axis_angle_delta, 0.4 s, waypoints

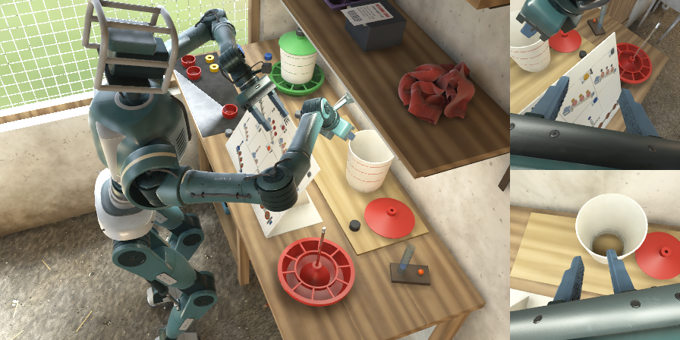R 617 -92 254, 61 22 -76, 43 -90 8, 32. L 407 -53 320, 46 -64 -62, -81 -58 0, 68. Base. Camera 51 -1108 1346, 18 64 -75, 97 -25 2

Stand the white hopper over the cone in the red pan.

right position: 5.2 5.1 -3.6; rotation: -0.11 0.24 -0.96 7.2
left position: 0.0 0.0 0.0; rotation: -0.68 0.25 -0.69 0.1
base: 0.0 0.0 0.0
